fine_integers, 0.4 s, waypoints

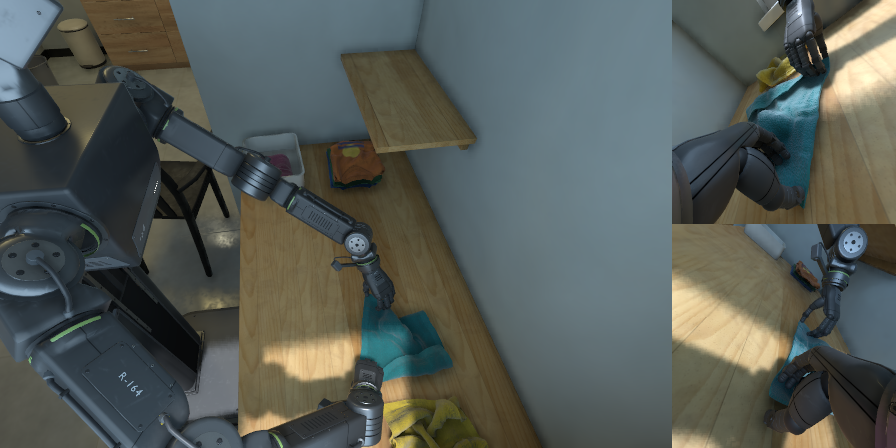R 512 -279 15, 1 0 -100, 34 94 0, 36, tips 12 15 104, 18 63 105, 3 64 105, -10 64 102, -23 65 92. L 587 -76 14, 0 0 -100, -50 86 0, 36, tips 13 -15 104, 18 -62 105, 3 -63 105, -10 -64 102, -23 -66 92. Base. Camera 417 -461 864, 9 62 -78, 99 -13 2
51192,-27911,1452,5449,30886,-8,3576,1248,1509,10447,1753,6334,10522,348,6358,10547,-1049,6430,10239,-2284,6530,9171,58650,-7573,1438,8190,-30281,55,3554,1283,-1454,10448,1753,-6234,10539,344,-6303,10459,-1015,-6445,10243,-2316,-6588,9165,0,0,0

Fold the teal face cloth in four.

51386,-27500,1329,5438,30899,-38,2562,1248,2009,10447,1753,5817,10519,349,5846,10539,-1049,5930,10239,-2283,6030,9171,58585,-7463,1103,8193,-30250,-29,2617,1302,-1957,10448,1796,-5839,10519,357,-5771,10506,-1015,-5945,10243,-2316,-6088,9165,-6,-1,0
